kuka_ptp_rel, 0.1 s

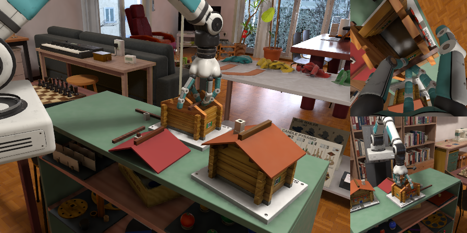R joints -6 39 86 1 54 74, 665 64 128, 0 1 -100, 36 -93 -1, 10, tips 0 -14 147, 89 -29 145, 7 10 146, -7 10 146, -89 -29 145. Torso joints 723. Base. Camera 87 -694 470, 49 78 -39, 85 -52 3

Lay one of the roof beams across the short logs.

PTP_REL {A1 -0.06, A2 -0.03, A3 0.05, A4 0.00, A5 -0.02, A6 0.06}
GRIP(11.5)
SET_thumb({thumb_x 0.0, thumb_y -1.1, thumb_z -0.4})
SET_middle({middle_x 1.1, middle_y 1.1, middle_z 0.4})
SET_ring({ring_x -1.1, ring_y 0.5, ring_z 0.3})
